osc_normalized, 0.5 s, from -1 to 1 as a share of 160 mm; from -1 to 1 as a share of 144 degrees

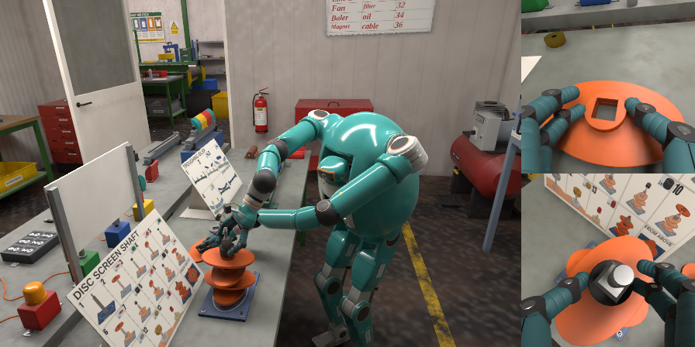R 643 118 970, 57 -5 -82, 4 -99 10, 46, tips 0 -28 145, 12 39 147, -12 31 148. L 631 -172 806, 74 -45 -49, -59 -80 -15, 45, tips 0 27 147, 12 -39 147, -12 -32 149. Base. Camera 956 964 1580, -43 -82 -38, -88 47 -4

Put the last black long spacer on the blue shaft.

[-0.001, 0.002, 0.134, 0.000, 0.000, 0.000, 0.13, 0.000, -0.024, 0.002, 0.000, 0.035, 0.000, 0.000, 0.105, 0.013, 0.000, 0.000, 0.000, 0.000, 0.000, 0.000, 0.52, 0.000, 0.000, 0.000, 0.000, 0.000, 0.000, 0.000, 0.000, 0.000, 0.000, 0.000, 0.000]
